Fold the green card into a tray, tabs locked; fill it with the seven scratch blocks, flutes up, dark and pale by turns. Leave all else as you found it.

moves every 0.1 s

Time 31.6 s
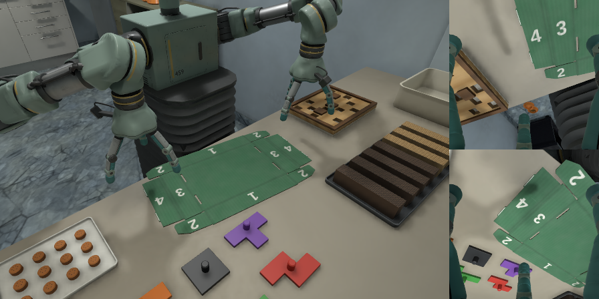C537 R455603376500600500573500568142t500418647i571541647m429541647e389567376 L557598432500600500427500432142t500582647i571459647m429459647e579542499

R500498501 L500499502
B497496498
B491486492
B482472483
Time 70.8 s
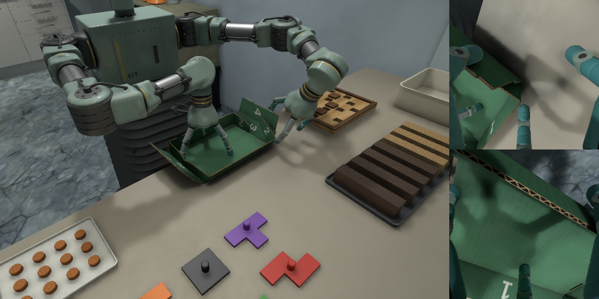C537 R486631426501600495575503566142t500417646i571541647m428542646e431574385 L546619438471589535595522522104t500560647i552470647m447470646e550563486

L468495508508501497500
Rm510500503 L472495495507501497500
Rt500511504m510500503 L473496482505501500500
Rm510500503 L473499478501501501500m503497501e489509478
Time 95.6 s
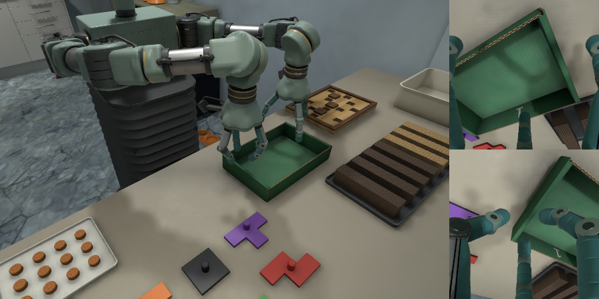C537 R509603385500600500576500566040t500472647i524514646m476514647e441553395 L549611430500600500576500565142t500582647i570459647m430461647e556567499

R473486502 L499496500
hold
hold
hold
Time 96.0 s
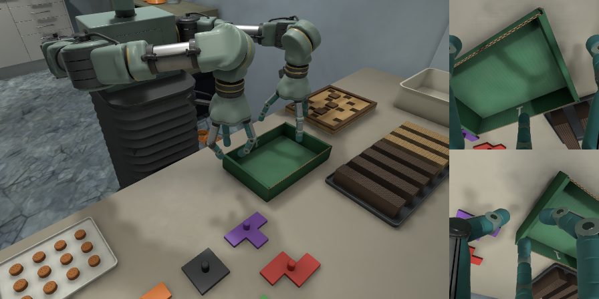C537 R505601385500600500576500565040t500472647i524514646m476514647e435550391 L549611430500600500576500565142t500582647i571459646m430459647e556567499

hold
hold
hold
R497499500 L498498500
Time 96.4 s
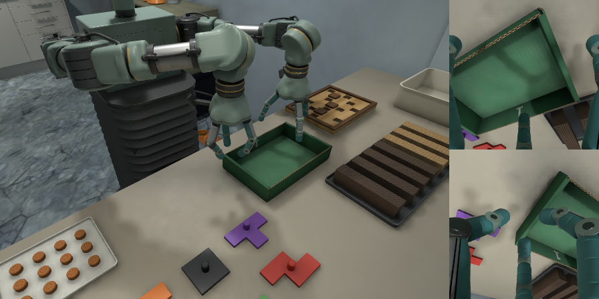C537 R505601385500600500576500565040t500472647i524514646m476514647e435550391 L549611430500600500576500565142t500582647i571459646m430459647e556567499

R497499500 L498498500
hold
hold
hold
R479497499500493500500t500493500i506503500m494503500 L513498514500515500500t500493500i493504500m506503500
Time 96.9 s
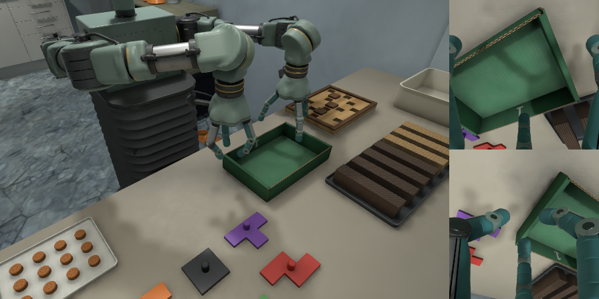C537 R505601385500600500576500565040t500472647i524514646m476514647e434550390 L549611430500600500576500565142t500582647i571459646m430459647e555566499

R461496498500487500500t500484500i513508500m486507500 L529498528500531500500t500488500i490507500m510506500
R446494496500482500500t500477500i520511500m480511500e451500469 L542498539500544500500t500489500i490506500
R444494497500481500500t500474500i523513500m477513500 L542498541500546500500t500491499i491506499m508505499
R445494496500481500500t500473500i524514500m476514500 L543499541500547500500t500494500i490506500m509505500
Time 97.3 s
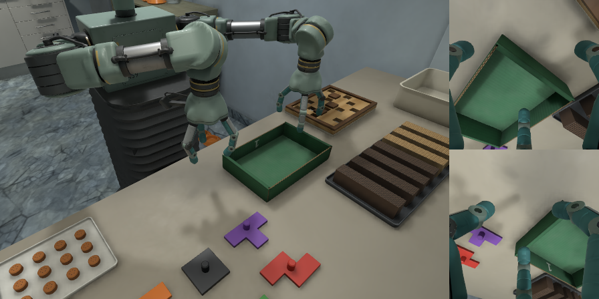C537 R490600384500600500562500578082t500450647i542524647m458524647e419550381 L561610441500600500596500527121t500569647i559466647m440466647e558563511

R445495495500481500500t500473499i525514499m476514499 L544499540500547500500t500495500i490506500m509505500
R446494496500481500500t500478499i521513499m479513499 L544499540500547500500t500495500i489506500m510506500
R445494496500481501500m486508499 L543498540500546500500t500493500i489506500m509505500
R446494496500481501500t500494500 L542498540500546499500t500492500i490506500m509505500
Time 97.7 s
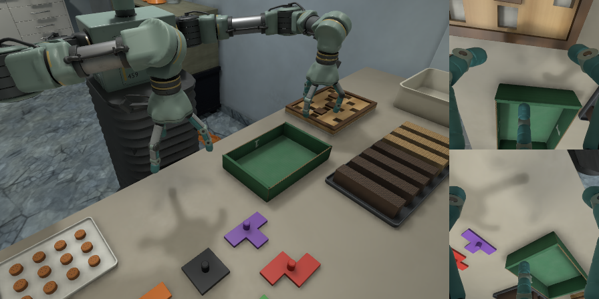C537 R471598383501600499542500591142t500420646i569540646m431540647e401548375 L577611455499600500596501471097t500562647i546473647m452472647e559560523

R445495496501481501500t500497500 L542498540500547499500t500492500i489506500m510506500
R446495496501481500500 L543498540500547499500t500492500i490506500m510506500
R448495496501483500500 L543498540500547500500t500492500i491505500m510506500
R464496498500488500500t500501500 L543498539500547500500t500491500i496502500m505503500
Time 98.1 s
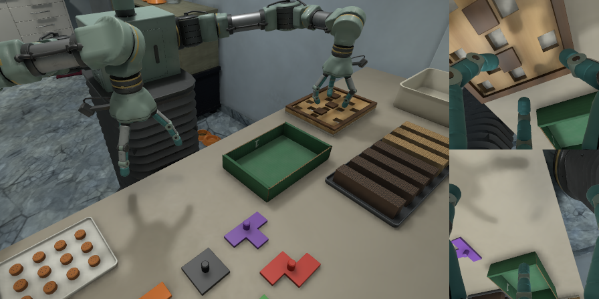C537 R454597381500600500523500597142t500417646i571541646m429541647e382548373 L591611467500600500571500429076t500553647i536479647m461478647e559558531

R482497499t500501500 L543499540500547499500t500489500i497502500m505503500
L543498540500547499500t500488500i498501500m504502500
L541499538500544499500t500497499i495503499m506503499
L528498526500531499500t500488497i483510494m519511494
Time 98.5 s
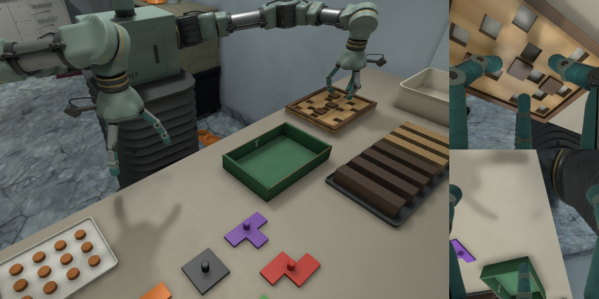C537 R448596381500600500515500599142t500418646i571541646m429541647e378547373 L609611483500600500515500401058t500539647i531482647m468482647e558557532

R498499500 L512498513t500496499i496502499m504503499
L501497503501505499500t500486497i488507496m512507495
Lt500502501i509495503m491495502
hold
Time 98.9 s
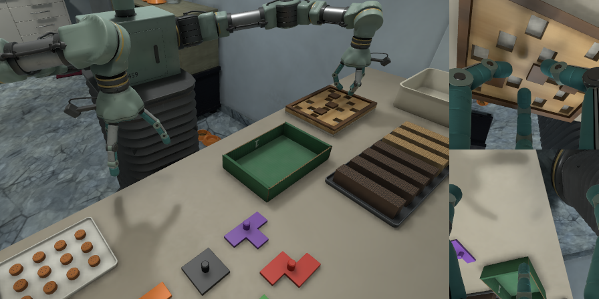C537 R447596381500600500516500599142t500418646i571541646m429541647e378547373 L613610486500600500501500400036t500530644i521488644m479488643e558556531

L498499500500500500500m490494503
hold
R500499501
L498498500
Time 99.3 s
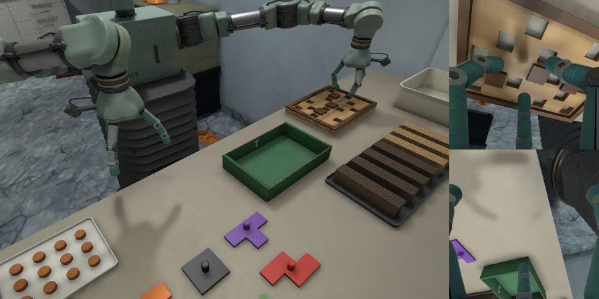C537 R448596381500600500516500599142t500418646i571541646m429541647e378547373 L613611486500600500501500400054t500536646i530483646m469482646e558557531

hold
hold
hold
B499503495
B497509485
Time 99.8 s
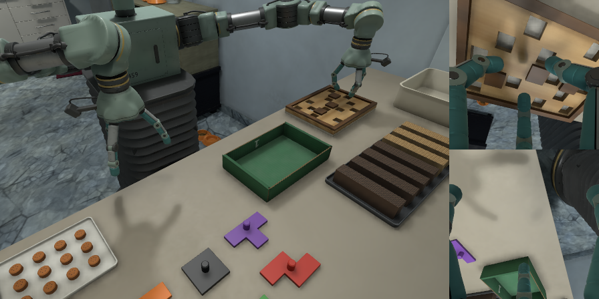C537 R447597381500600500516500599142t500418646i571541646m429541647e378547373 L613611485500600500500500400055t500536646i531482647m469482646e558557531

B495516473
B493522463
B491528453
B490534443
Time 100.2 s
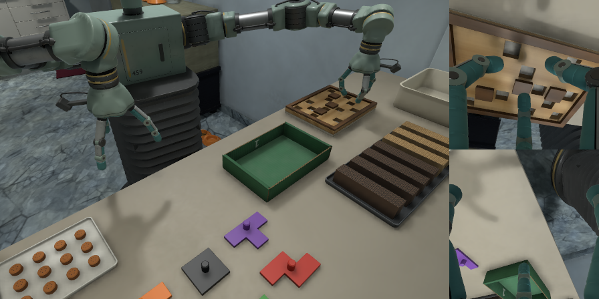C537 R440596387500600500527500596142t500418646i571541646m429541647e371547384 L616610472500600500489500401055t500536646i531482647m469482646e566557525

B489540434
B488544428
B487547422
B487549417
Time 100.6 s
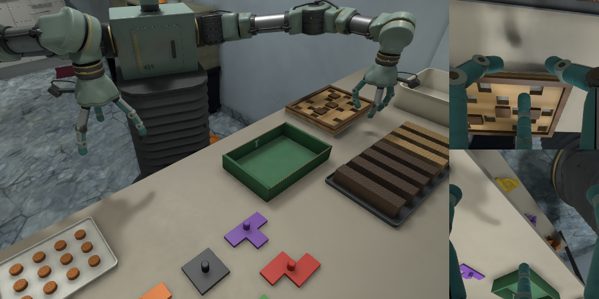C537 R430596397500600500543500590142t500418646i571541646m429541647e361547409 L618611450500600500472500404055t500536646i531482647m469482646e579557509

B487551414
B487553413
B487553414
B487551415
